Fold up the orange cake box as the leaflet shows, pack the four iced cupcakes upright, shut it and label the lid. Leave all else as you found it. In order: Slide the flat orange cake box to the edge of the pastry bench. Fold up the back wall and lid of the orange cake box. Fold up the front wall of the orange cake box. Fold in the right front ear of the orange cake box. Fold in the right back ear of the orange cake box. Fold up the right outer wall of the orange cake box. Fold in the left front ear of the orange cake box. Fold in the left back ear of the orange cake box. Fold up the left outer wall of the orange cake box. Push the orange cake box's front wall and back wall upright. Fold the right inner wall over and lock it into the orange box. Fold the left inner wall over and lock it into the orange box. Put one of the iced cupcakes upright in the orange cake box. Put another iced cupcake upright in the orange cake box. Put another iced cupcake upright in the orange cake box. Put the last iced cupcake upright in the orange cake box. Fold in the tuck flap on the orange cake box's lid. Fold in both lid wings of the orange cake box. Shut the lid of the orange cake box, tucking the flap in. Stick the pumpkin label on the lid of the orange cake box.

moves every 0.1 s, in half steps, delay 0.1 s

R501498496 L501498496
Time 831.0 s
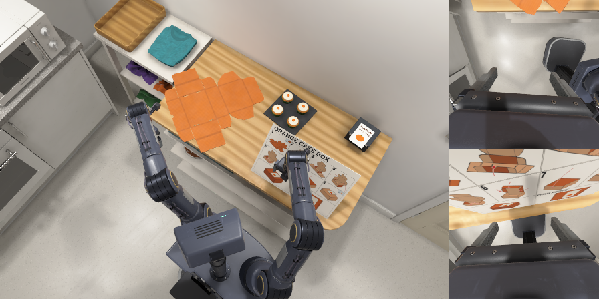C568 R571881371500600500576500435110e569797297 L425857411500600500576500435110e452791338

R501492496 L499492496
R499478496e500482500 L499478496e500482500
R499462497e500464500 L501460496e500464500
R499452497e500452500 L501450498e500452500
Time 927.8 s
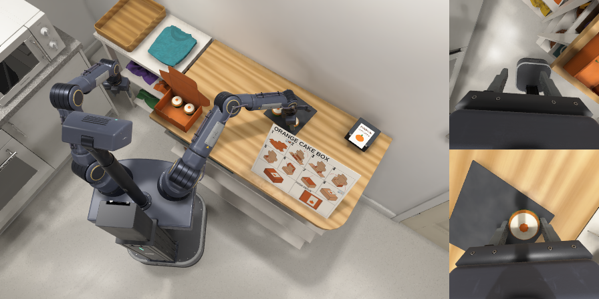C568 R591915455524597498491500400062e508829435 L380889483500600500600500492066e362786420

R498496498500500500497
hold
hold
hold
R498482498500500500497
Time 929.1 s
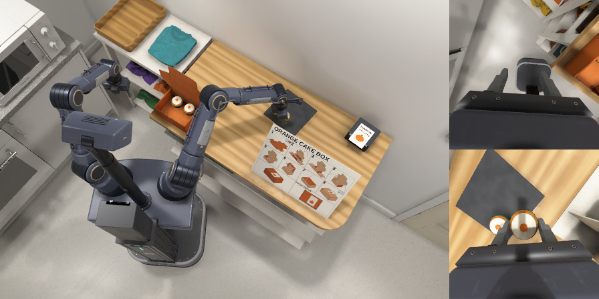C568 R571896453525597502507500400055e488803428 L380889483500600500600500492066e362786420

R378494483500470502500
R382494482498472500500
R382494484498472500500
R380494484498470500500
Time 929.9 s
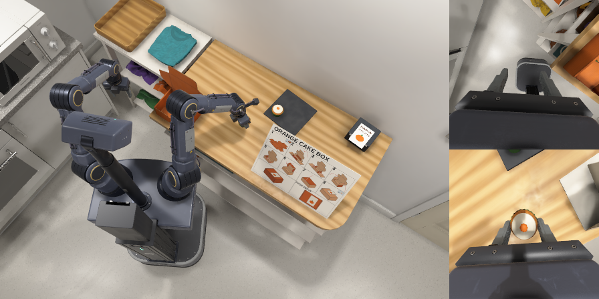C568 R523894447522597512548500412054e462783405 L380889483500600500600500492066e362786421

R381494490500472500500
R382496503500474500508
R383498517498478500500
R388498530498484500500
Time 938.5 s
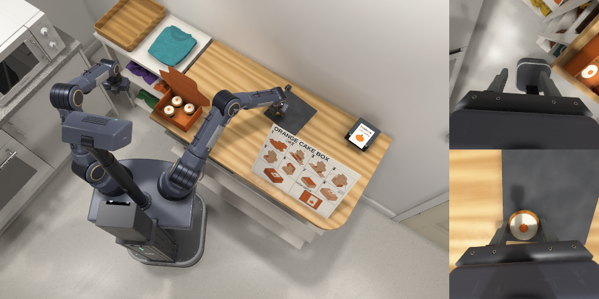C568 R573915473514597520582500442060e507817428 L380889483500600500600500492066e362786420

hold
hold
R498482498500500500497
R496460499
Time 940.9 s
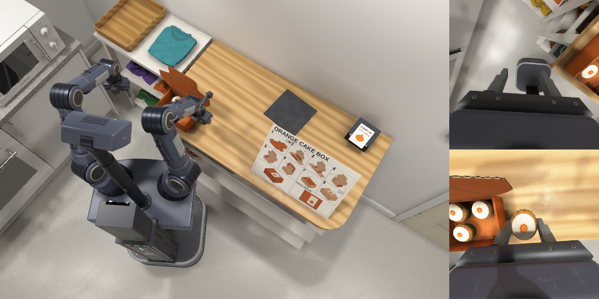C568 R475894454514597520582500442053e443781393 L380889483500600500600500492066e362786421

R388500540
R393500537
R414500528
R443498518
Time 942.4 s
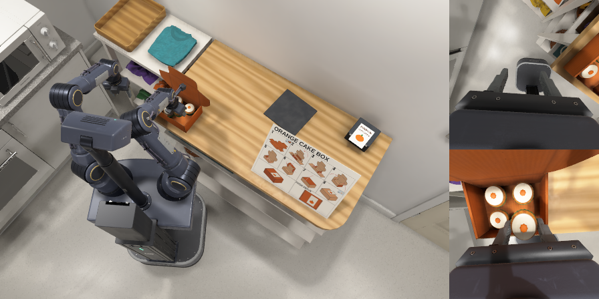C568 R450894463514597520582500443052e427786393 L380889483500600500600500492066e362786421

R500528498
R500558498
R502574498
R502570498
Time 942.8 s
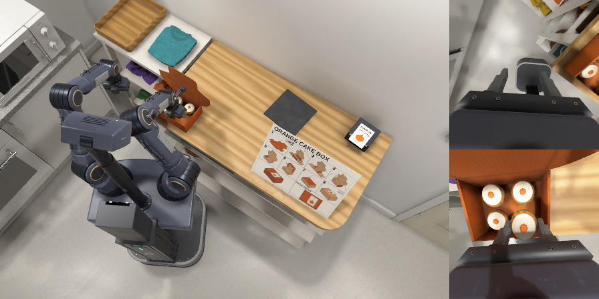C568 R450902463514597520582500442052e426789400 L380889483500600500600500492066e362786421

R502564498
R502554498
R500538498
R500522498500500500513
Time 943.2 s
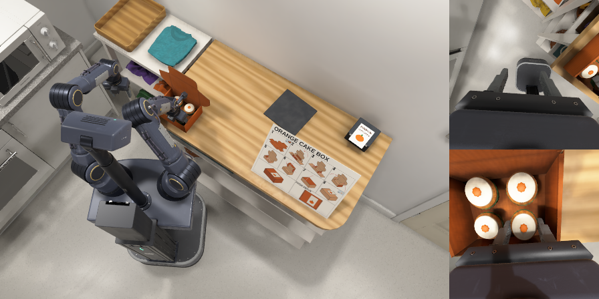C568 R450915463514597520582500443052e426794409 L380889483500600500600500492066e362786420

hold
R502500498
hold
hold
hold
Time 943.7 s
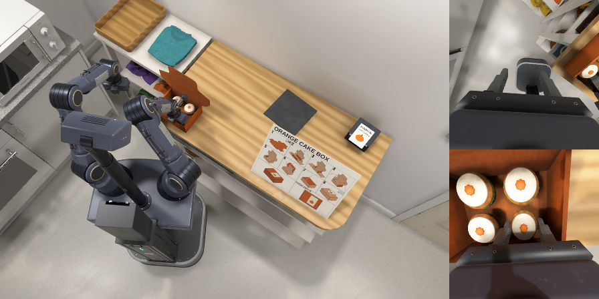C568 R450917463514597520582500442052e426794410 L380889483500600500600500492066e362786420

hold
hold
hold
hold
R500442498493484504500e515472464
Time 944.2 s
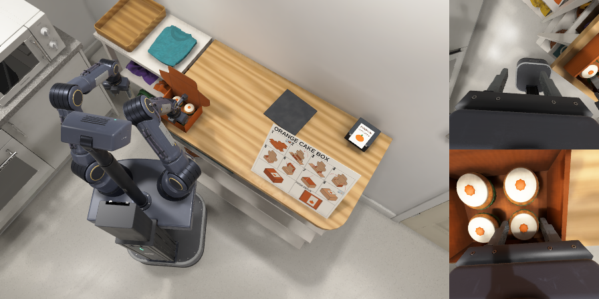C568 R450916463514597520582500442065e426794410 L380889483500600500600500492066e362786421

R503388495485466505500e545444433 L502500498
R518368480479450508500e583432429 L503498495
R542390465475442509500e605442445
R554424456475444509500
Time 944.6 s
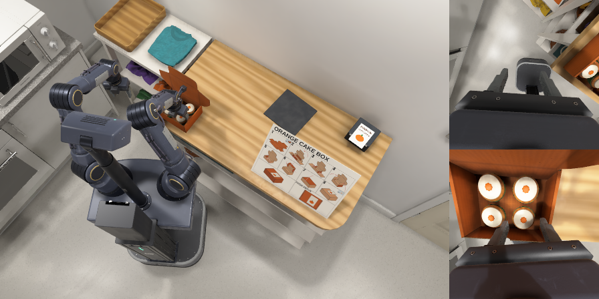C568 R452897461506599512594499465065e441782397 L380889483500600500600500492066e362786420

R554458456479454507500
R534480468486472503500
hold
hold
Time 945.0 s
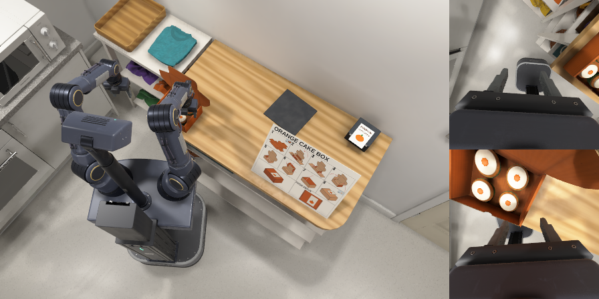C568 R461889454500600500600500491065e452779394 L380889483500600500600500492066e362786421

hold
R500498498500500500500
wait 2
L499500496
hold
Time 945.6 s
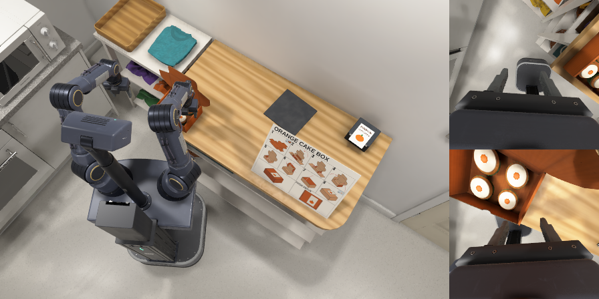C568 R461889454500600500600500491065e452779394 L380889483500600500600500492066e362786420

hold
L500498498
hold
B499502497
B498508487
B495516472
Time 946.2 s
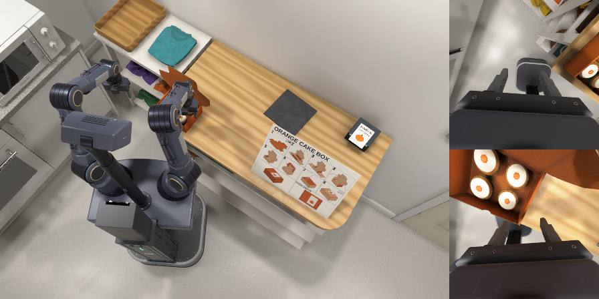C568 R461889453500600500600500491065e451779393 L380889483500600500600500491066e362786421

B493524457
B491531445
B490538435
B488542428
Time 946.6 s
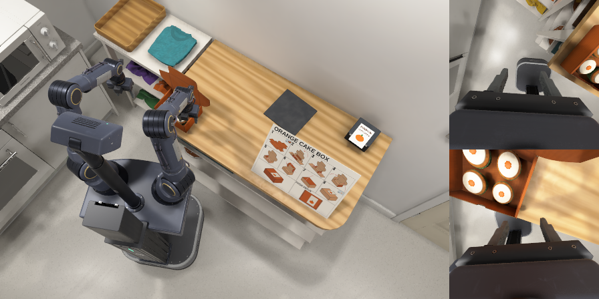C568 R462889444500600500598500478065e443779385 L386889484500600500598500478066e359786425

B488544423
B489543424
R502500499 B489543424
R500500500 B489540430
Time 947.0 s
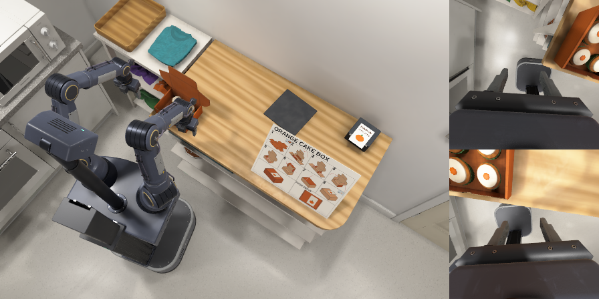C568 R460889429500600500591500457065e430779375 L395889484500600500591500458066e356786433

B490534440
B492527451
B494520464
B497511480
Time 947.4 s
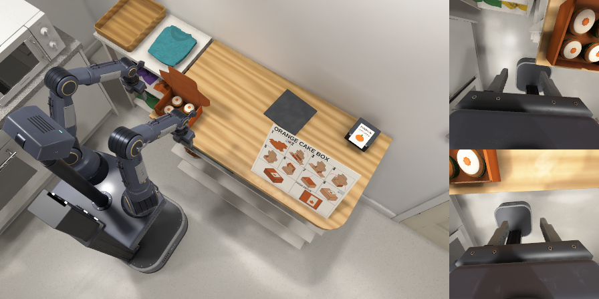C568 R457889418500600500582500443065e420779370 L401889483500600499582500443066e355786438

hold
hold
hold
hold
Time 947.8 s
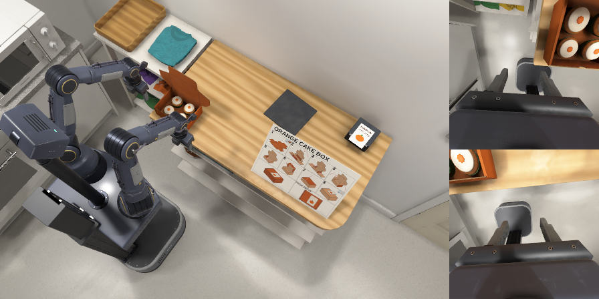C568 R457889416500600500581500441065e419779370 L403889482500600500581500442066e355786438

hold
hold
hold
R511490517506506524500 L508480509490474498500
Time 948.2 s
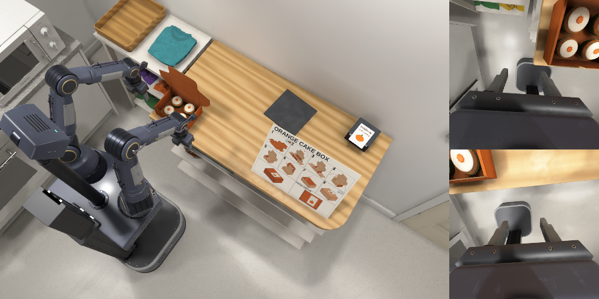C568 R457889416500600500581500442065e419779370 L402889482500600500581500442066e355786438

R525480536511514547500 L518460522477448496500
R536476548515518560500 L527452532473436495500
R538476552513518564500 L526454534473434495464
R541468565511522574500 L521460535473436495500
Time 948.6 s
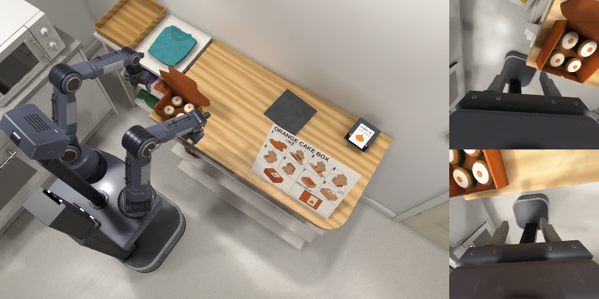C568 R463885425464593510568533435065e437785376 L407881488506599484597490479066e357789443

R553458581507524587465 L520468539473438495500
R559452590502524591500 L522476542473438495500
R559450587497522590500 L522480545472436493500
R546452567492520586500e625640520 L521480546472434493500
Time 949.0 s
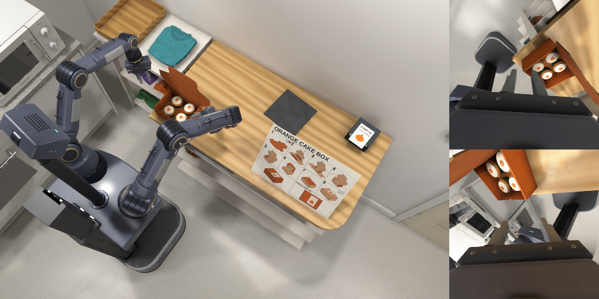C568 R475876443420556521526563427062e463808390 L412875497520594471596487525030e360795450

R534458548487518580500e615630486 L521482546473434495500
R524458535483520573500e598610467 L524486543473436495500
R524456535478520567500e576600462 L529490546473436495500
R521454535472520561500e555580465 L534496545473438495500
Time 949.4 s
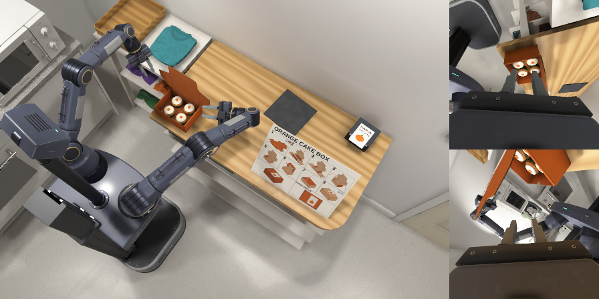C568 R481867451405512529483557420030e483830385 L417872507538587467573494568030e361802457

R521458535471520554500e531554477 L535500535476446495500
R521462538466524548500 L522502521486464497500
R520468542463526540500 L508500506496486498500
R520476545459528524500
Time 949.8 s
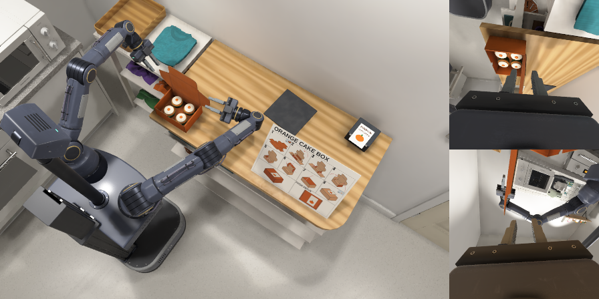C568 R486860459411489544455527415030e488836381 L422873512548582469553501585030e362805460

R517488545456528508500
R509496530467520500500
hold
hold
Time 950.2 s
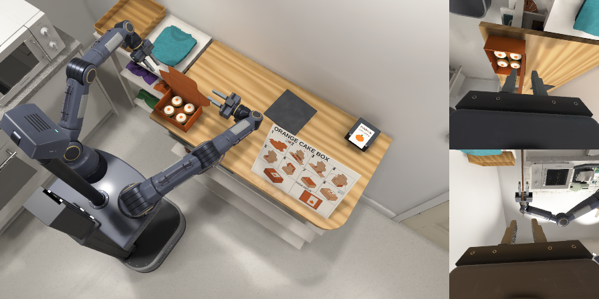C568 R489858466418496557442506418030e486830380 L422873512548582469553501585030e362805460

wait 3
R496498498
hold
R496498498
R496498498
hold
hold
R475496515
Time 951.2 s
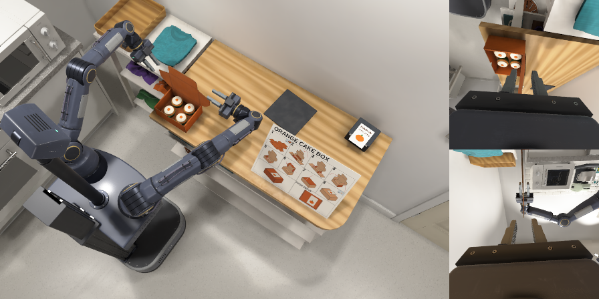C568 R489858466418496557442506418030e486830380 L422873512548582469553501585030e362805460

R454496529
R440494539
R440496539
R442496537
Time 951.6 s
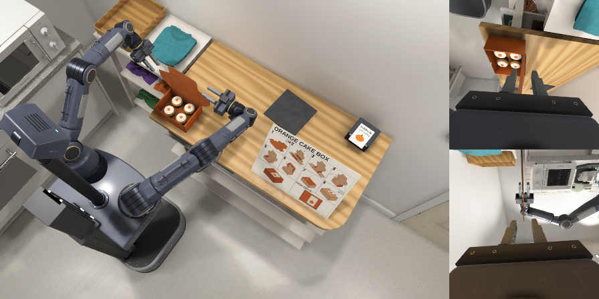C568 R480858472418496557443506418030e483827383 L422873512548582469553501585030e362805460

R448496535500500500470
R467496520
R484498506
hold
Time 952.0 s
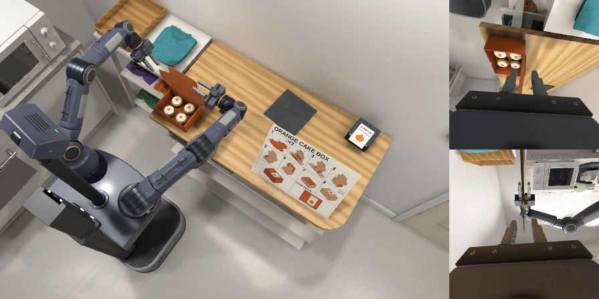C568 R471857478418496557443506418025e481825385 L422873512548582469553501585030e362805460

hold
R499498499
hold
hold
R496500496506500495500
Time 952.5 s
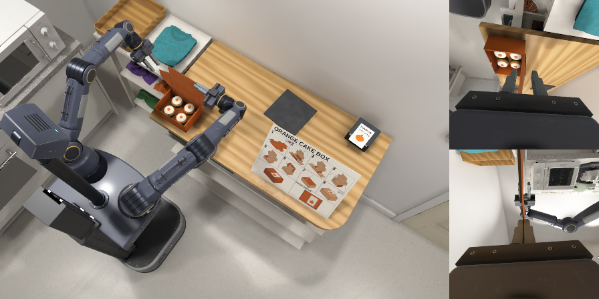C568 R471857478418496557442506418001e481825385 L422873512548582469553501585030e362805460

R488502484534500474500
R480506470565500453500
R476514465582500441500e505486479
R475520464589500437500e505490482
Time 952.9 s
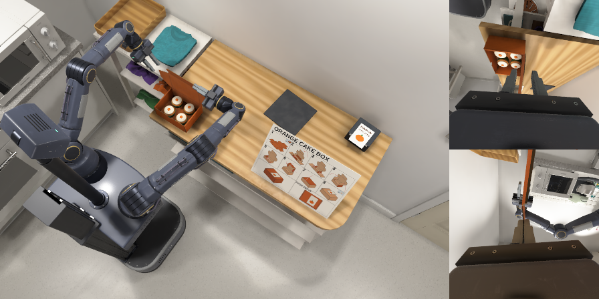C568 R469858474418496557447542426001e481822381 L422873512548582469553501585030e362805460

R479524468587500438500
R480528472586500437500
R485532478586500437500
R489534483587500435500
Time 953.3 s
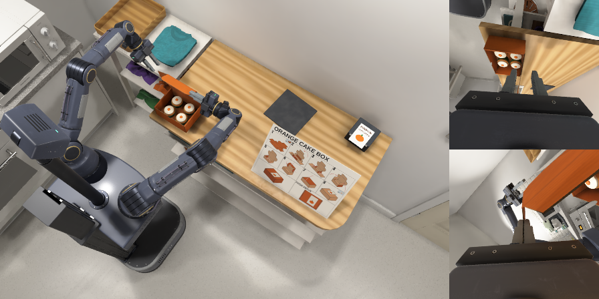C568 R465863469417498555477592469001e483822377 L422873512548582469553501585030e362805460

R495534491586500437500
R499534499587500435500
R503530506587500438500
R505526509582500441500
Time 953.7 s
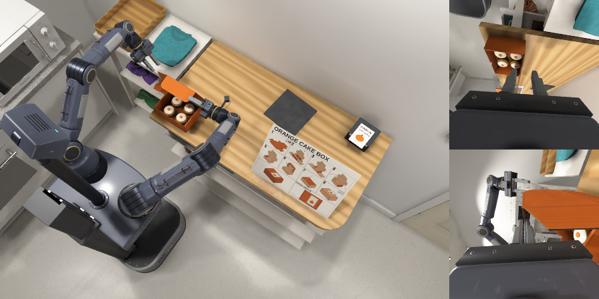C568 R464871467417501555520593529001e487827375 L422873512548582469553501585030e362805460

R505516506552500462500
R501502501516500488500
R499484499468500521500
R497470497430500548500e484478515
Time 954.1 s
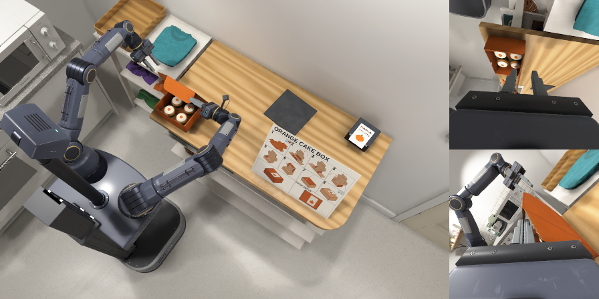C568 R465873469417502556537577553001e488829375 L422873512548582469553501585030e362805460

R499464501413500562500
R501462504407500564500
R507462510407500564500
R509464513414500560532
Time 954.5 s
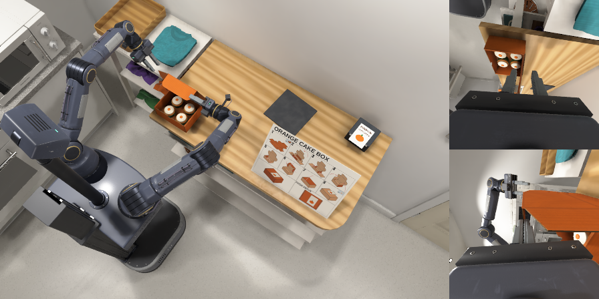C568 R465867470416500555497600495001e484824378 L422873512548582469553501585030e362805460

R507476510446500539500
hold
R499498499497500503500
hold
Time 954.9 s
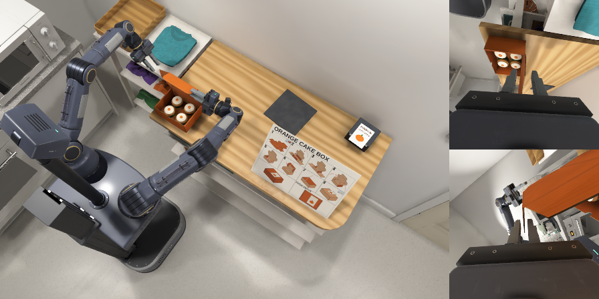C568 R467863471416499555475590464028e483823380 L422873512548582469553501585030e362805460

hold
R500498497499500501500
R510496493496500504500
R523496487491500505500
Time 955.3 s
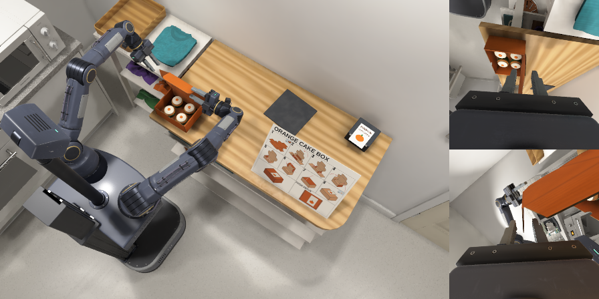C568 R467863471416498555474589463033e483824379 L422873512548582469553501585030e362805460

R533498477493500504500
R536498472497500503500
R541498470
R539500472497502500497
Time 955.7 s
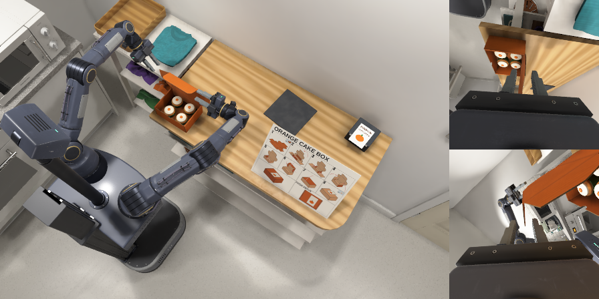C568 R475862466417498555472587460033e485825377 L422873512548582469553501585030e362805460

R534502474476510498500
R528504477454520494500
R523504478441526492500
R523506481438526492500
